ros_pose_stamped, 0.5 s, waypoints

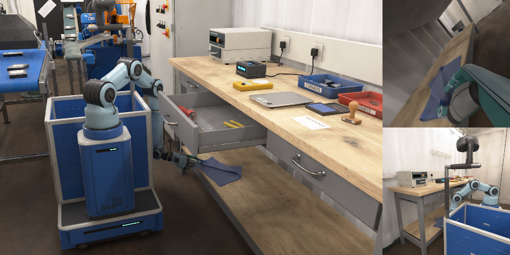R 42 586 290, -13 96 -26, 99 12 -6, 23, tips 18 27 148, 18 85 149, 8 51 88, -11 48 78, -25 47 71. Camera 1983 -120 1301, -88 30 -36, 32 95 0
pose: {position: {x: 0.0424, y: 0.5858, z: 0.2898}, orientation: {x: -0.541, y: -0.580, z: -0.385, w: 0.472}}
gripper: {position: 0.0233}
thumb: {thumb_x: 0.0179, thumb_y: 0.0270, thumb_z: 0.1478}
index: {index_x: 0.0179, index_y: 0.0849, index_z: 0.1490}
middle: {middle_x: 0.0077, middle_y: 0.0513, middle_z: 0.0883}
ring: {ring_x: -0.0115, ring_y: 0.0480, ring_z: 0.0783}
little: {little_x: -0.0251, little_y: 0.0466, little_z: 0.0706}

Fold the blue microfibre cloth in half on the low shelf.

pose: {position: {x: 0.0847, y: 0.5743, z: 0.3607}, orientation: {x: -0.498, y: -0.718, z: -0.260, w: 0.410}}
gripper: {position: 0.0229}
thumb: {thumb_x: 0.0181, thumb_y: 0.0267, thumb_z: 0.1479}
index: {index_x: 0.0177, index_y: 0.0846, index_z: 0.1490}
middle: {middle_x: 0.0077, middle_y: 0.0514, middle_z: 0.0886}
ring: {ring_x: -0.0115, ring_y: 0.0481, ring_z: 0.0780}
little: {little_x: -0.0248, little_y: 0.0465, little_z: 0.0706}
